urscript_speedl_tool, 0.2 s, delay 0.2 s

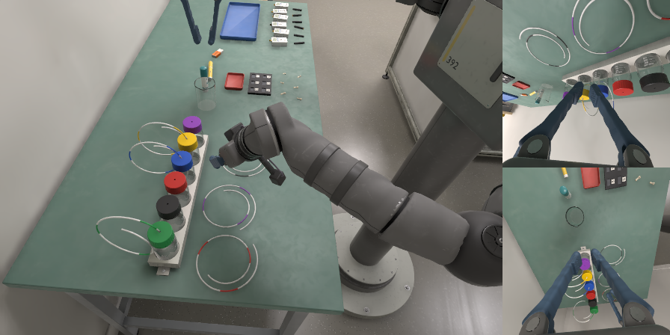R -112 397 780, 0 100 0, 100 0 -7, 20. L -57 547 479, -43 79 43, -71 0 -70, 13. Camera 1490, 3 77 64, 100 -3 0

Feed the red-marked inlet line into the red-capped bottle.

speedl(in_tool([0.000, 0.000, 0.000, 0.00, 0.00, 0.00]), a=5) # right
rq_move(213) # right
speedl(in_tool([0.120, 0.029, -0.034, 0.27, 0.32, 0.55]), a=5) # left
rq_move(228) # left
